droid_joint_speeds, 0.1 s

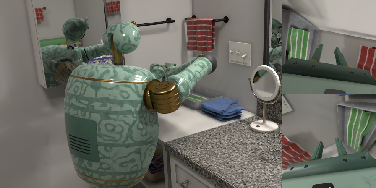R joints 116 4 -115 85 53 -84 48, 697 14 1031, 96 -1 -29, -29 11 -95, 40. L joints 59 7 -24 88 15 -72 -49, 757 158 1027, 96 -1 -29, 29 -10 95, 40. Torso joints 246. Base. Camera -907 -1005 1508, 72 64 -28, 64 -76 -7

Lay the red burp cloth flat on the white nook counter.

[0.02, 0.01, -0.12, 0.08, -0.43, -0.29, 0.22, 0.61, -0.07, 0.04, -0.02, 0.03, -0.50, 0.64, 0.19, 0.61, 0.000, 0.000, 0.000, 0.00]
